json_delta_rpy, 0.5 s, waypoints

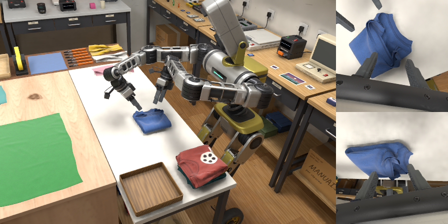R 467 -154 941, -50 20 -84, -1 -97 -23, 64. L 350 -151 942, 38 13 -91, -71 -59 -38, 62. Base. Camera 905 961 1767, -39 -71 -58, -89 45 5

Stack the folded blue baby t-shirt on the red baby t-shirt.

{"right": {"position": {"x": -1.3, "y": 5.0, "z": -5.4}, "grip": 0.61}, "left": {"position": {"x": 2.4, "y": 3.8, "z": -5.3}, "rotation": {"roll": -9.0, "pitch": -2.3, "yaw": 22.7}, "grip": 0.61}}
